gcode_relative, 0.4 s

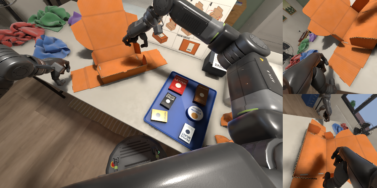R 601 -104 895, 14 -4 -99, 29 96 0, 30, tips 16 16 108, 16 78 108, 6 44 75, -10 40 66, -21 39 60. L 516 252 838, 1 8 -100, -98 22 0, 29, tips 16 -17 107, 16 -77 108, 6 -44 74, -10 -40 66, -21 -39 60. Base. Camera 145 -15 1245, 45 -14 -88, -22 -97 4

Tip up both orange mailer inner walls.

T1 G91 G1 X1.9 Y-76.2 Z-3.1 A0.8 B4.4 C-14.9 S25.6
T1 M100 (thumb) 0.4 2.0 -3.1
T1 M100 (index) -0.3 -2.3 -1.9
T1 M100 (middle) 0.0 -0.1 -1.1
T1 M100 (ring) 0.1 0.0 -1.2
T1 M100 (little) 1.0 -0.1 0.0
T2 G91 G1 X-8.3 Y23.2 Z-20.0 A7.8 B3.3 C10.2 S27.5
T2 M100 (thumb) -0.1 -0.9 -2.2
T2 M100 (index) 0.0 0.0 -0.3
T2 M100 (middle) 0.1 0.0 0.2
T2 M100 (ring) 0.1 0.3 -0.2
T2 M100 (little) -0.5 -0.9 -0.2
